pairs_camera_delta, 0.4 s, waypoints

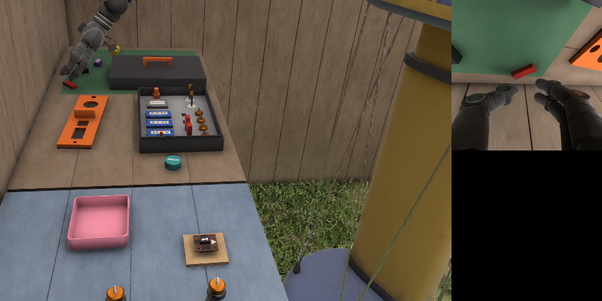R -504 -257 1417, -59 80 7, 38 35 -85, 30, tips 0 -27 177, 15 26 178, -15 26 178. Base. Camera 1412, 7 -85 -52

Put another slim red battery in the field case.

position x=+5 y=+1 z=-5 rotation rx=-5.7 ry=+19.3 rz=+15.8 grip=-4 thumb thumb_x=+0 thumb_y=+2 thumb_z=+0 index index_x=+0 index_y=-3 index_z=+0 middle middle_x=+0 middle_y=-3 middle_z=+0 | base forward=+0 left=+0 turn_left=+0.0
